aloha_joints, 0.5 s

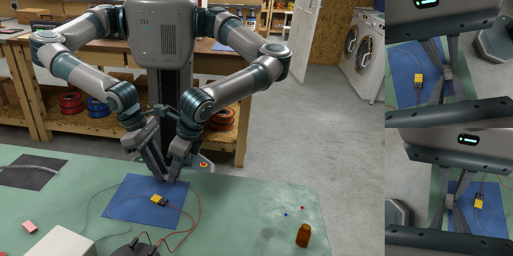R joints 89 9 -102 74 -82 54 -15, 695 117 19, 9 40 -91, 98 -22 0, 23. L joints 84 31 -91 75 99 -77 -60, 703 154 18, -6 -26 -96, -98 22 0, 23. Torso joints 631. Camera 1351 276 575, -86 -9 -51, -11 99 1
[1.461, 0.541, -1.584, 1.317, 1.725, -1.341, -1.050, 0.18, 1.548, 0.150, -1.788, 1.289, -1.428, 0.939, -0.262, 0.18, 0.631]

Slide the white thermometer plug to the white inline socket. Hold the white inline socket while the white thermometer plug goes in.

[1.467, 0.541, -1.584, 1.321, 1.724, -1.347, -1.045, 0.33, 1.552, 0.153, -1.787, 1.295, -1.427, 0.942, -0.258, 0.33, 0.632]
